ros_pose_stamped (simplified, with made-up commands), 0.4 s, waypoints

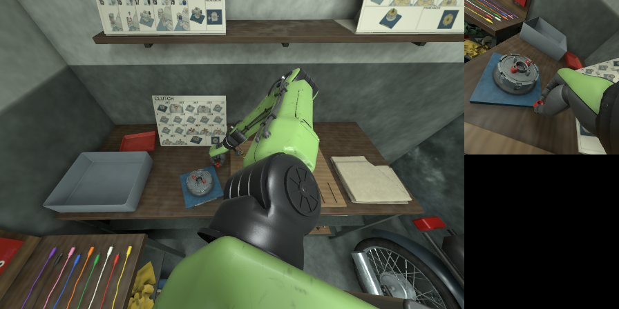R 333 -457 91, -2 5 -100, 94 35 0, 3, tips 15 34 125, 15 61 126, 6 44 66, -10 42 59. Base. Head -66 52. Camera 81 -69 752, 25 -56 -79, -91 -41 0
pose: {position: {x: 0.3333, y: -0.4565, z: 0.0906}, orientation: {x: -0.569, y: -0.822, z: -0.015, w: 0.022}}
gripper: {position: 0.0034}
thumb: {thumb_x: 0.0154, thumb_y: 0.0339, thumb_z: 0.1255}
index: {index_x: 0.0153, index_y: 0.0610, index_z: 0.1261}
middle: {middle_x: 0.0060, middle_y: 0.0437, middle_z: 0.0664}
ring: {ring_x: -0.0104, ring_y: 0.0417, ring_z: 0.0589}
base: {forward: 0.0000, left: 0.0000, turn_left: 0.000}
head: {pan: -1.153, tilt: 0.909}

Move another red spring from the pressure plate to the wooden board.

pose: {position: {x: 0.2115, y: -0.5561, z: 0.0653}, orientation: {x: -0.521, y: -0.853, z: -0.027, w: 0.032}}
gripper: {position: 0.0000}
thumb: {thumb_x: 0.0160, thumb_y: 0.0431, thumb_z: 0.1230}
index: {index_x: 0.0163, index_y: 0.0523, index_z: 0.1237}
middle: {middle_x: 0.0060, middle_y: 0.0436, middle_z: 0.0662}
ring: {ring_x: -0.0104, ring_y: 0.0412, ring_z: 0.0591}
